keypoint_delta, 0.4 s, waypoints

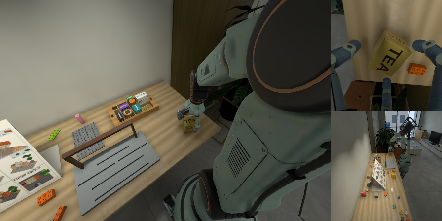R 132 499 366, 0 100 -1, -21 1 98, 99, tips 0 -57 147, 50 29 147, -49 29 147. Base. Head -36 49. Camera 1529, 0 75 66, 100 0 0

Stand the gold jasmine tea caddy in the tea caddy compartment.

R500508500499501504501501495t500503500i498499500m502499500 B500500500 E500500
